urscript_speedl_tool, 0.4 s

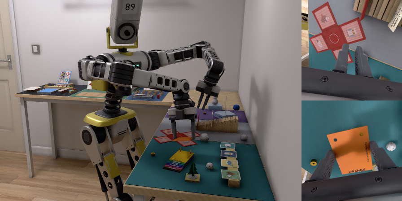R 140 429 1113, 7 97 -24, 91 -16 -38, 69. L 251 365 1357, -29 95 5, 94 30 -18, 14. Base. Camera 512, 0 24 97, 100 0 0

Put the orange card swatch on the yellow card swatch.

speedl(in_tool([-0.084, 0.008, 0.065, 0.39, -0.20, 0.11]), a=5) # right
rq_move(113) # right
speedl(in_tool([0.134, 0.002, 0.075, -0.55, 0.02, 0.05]), a=5) # left
rq_move(223) # left
set_base([0.000, 0.000, 0.000])
